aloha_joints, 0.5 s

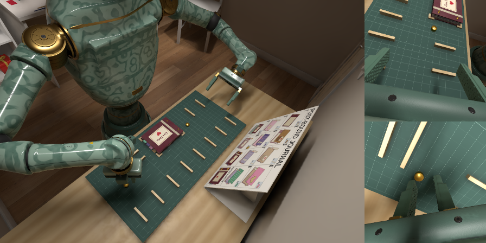R joints 71 61 -78 114 -137 100 -111, 425 -285 68, 1 2 -100, 73 69 2, 28. L joints 35 62 -38 98 -85 84 -100, 428 247 107, -3 -82 -57, -100 0 6, 110. Torso joints 328. Base. Camera 693 -396 780, -34 49 -80, 74 66 9
[0.611, 1.083, -0.659, 1.703, -1.492, 1.464, -1.741, 1.00, 1.232, 1.057, -1.370, 1.988, -2.398, 1.746, -1.942, 0.25, 0.328, 0.000, 0.000, 0.000]

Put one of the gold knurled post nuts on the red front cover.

[0.612, 1.083, -0.660, 1.704, -1.493, 1.464, -1.740, 1.00, 1.235, 1.104, -1.386, 2.000, -2.369, 1.710, -2.092, 0.25, 0.328, 0.000, 0.000, 0.000]
